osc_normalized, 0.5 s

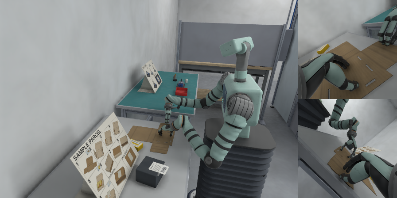R 437 -145 17, 0 42 -91, 0 91 42, 13, tips 13 27 104, 18 53 106, 4 53 105. L 421 21 16, 5 -35 -94, -100 0 -6, 49, tips 13 -8 104, 17 -71 105, 4 -71 105. Base. Camera 263 1248 787, 21 -90 -38, -97 -23 2

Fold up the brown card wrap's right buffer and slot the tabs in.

[0.002, 0.033, 0.076, 0.000, 0.000, 0.000, 0.90, 0.001, 0.000, 0.001, 0.000, 0.000, 0.000, 0.000, 0.000, 0.000, 0.002, 0.000, -0.001, 0.000, 0.000, 0.000, -0.30, -0.006, 0.003, -0.001, 0.000, 0.000, 0.000, -0.008, 0.001, 0.005, 0.000, 0.000, 0.000]
